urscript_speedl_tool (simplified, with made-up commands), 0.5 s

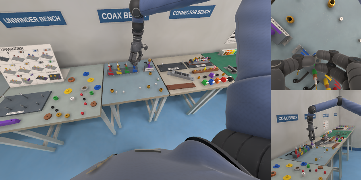R 5 432 649, -5 100 -8, -57 -9 -81, 0, tips 0 -13 158, 15 10 160, -15 8 159. Base. Camera 566, 0 77 64, 100 0 0

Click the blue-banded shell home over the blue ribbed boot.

speedl(in_tool([-0.095, -0.055, -0.045, -0.01, 0.00, -0.05]), a=5)
rq_move(255)
set_thumb([0.000, 0.000, 0.000])
set_index([0.000, 0.000, 0.000])
set_middle([0.000, 0.000, 0.000])
set_base([0.000, 0.000, 0.000])
